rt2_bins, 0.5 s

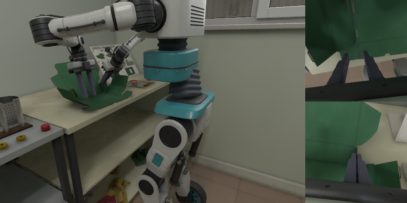R 534 -61 856, 69 -6 -72, -9 -100 0, 2. L 412 168 851, -23 3 -97, -9 -100 -1, 40. Base. Camera -336 837 1143, 47 -82 -33, -87 -50 -1

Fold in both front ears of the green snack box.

0 145 127 127 133 184 128 255 118 166 119 108 84 131 175 128 128 128
